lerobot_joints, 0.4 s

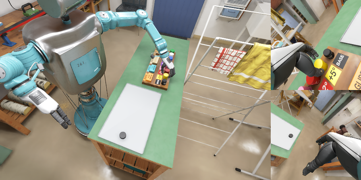R joints 111 89 -71 140 86 -87 51, 368 -330 308, 0 0 -100, 100 0 0, 96, tips 15 -12 123, 21 106 124, 4 106 125. L joints 77 73 -86 102 60 -44 36, 529 385 78, 0 -1 -100, -100 9 0, 47, tips 15 -16 124, 23 -78 125, 6 -78 125. Torso joints 302. Base. Camera 745 -373 797, -34 53 -78, 81 58 4
{"right_j1.pos": 110.5, "right_j2.pos": 89.1, "right_j3.pos": -71.1, "right_j4.pos": 139.7, "right_j5.pos": 85.9, "right_j6.pos": -87.1, "right_j7.pos": 50.6, "right_grip.pos": 100, "right_thumb_x.pos": 15.0, "right_thumb_y.pos": -12.0, "right_thumb_z.pos": 123.1, "right_index_x.pos": 21.2, "right_index_y.pos": 105.6, "right_index_z.pos": 124.2, "right_middle_x.pos": 4.1, "right_middle_y.pos": 106.3, "right_middle_z.pos": 125.3, "left_j1.pos": 77.4, "left_j2.pos": 72.8, "left_j3.pos": -86.0, "left_j4.pos": 101.7, "left_j5.pos": 60.0, "left_j6.pos": -43.6, "left_j7.pos": 35.9, "left_grip.pos": 49, "left_thumb_x.pos": 14.9, "left_thumb_y.pos": -15.5, "left_thumb_z.pos": 124.3, "left_index_x.pos": 23.5, "left_index_y.pos": -77.8, "left_index_z.pos": 125.3, "left_middle_x.pos": 6.0, "left_middle_y.pos": -77.9, "left_middle_z.pos": 124.9, "t1.pos": 301.7, "forward.pos": 0.0, "left.pos": 0.0, "turn_left.pos": 0.0}

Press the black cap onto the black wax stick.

{"right_j1.pos": 110.5, "right_j2.pos": 89.1, "right_j3.pos": -71.1, "right_j4.pos": 139.6, "right_j5.pos": 85.9, "right_j6.pos": -87.0, "right_j7.pos": 50.6, "right_grip.pos": 100, "right_thumb_x.pos": 15.0, "right_thumb_y.pos": -12.0, "right_thumb_z.pos": 123.1, "right_index_x.pos": 21.2, "right_index_y.pos": 105.6, "right_index_z.pos": 124.3, "right_middle_x.pos": 4.0, "right_middle_y.pos": 106.3, "right_middle_z.pos": 125.3, "left_j1.pos": 79.0, "left_j2.pos": 65.6, "left_j3.pos": -83.1, "left_j4.pos": 109.2, "left_j5.pos": 53.5, "left_j6.pos": -54.4, "left_j7.pos": 47.0, "left_grip.pos": 50, "left_thumb_x.pos": 14.6, "left_thumb_y.pos": -15.1, "left_thumb_z.pos": 124.3, "left_index_x.pos": 23.5, "left_index_y.pos": -78.2, "left_index_z.pos": 125.4, "left_middle_x.pos": 5.9, "left_middle_y.pos": -78.2, "left_middle_z.pos": 124.9, "t1.pos": 301.7, "forward.pos": 0.0, "left.pos": 0.1, "turn_left.pos": 0.0}
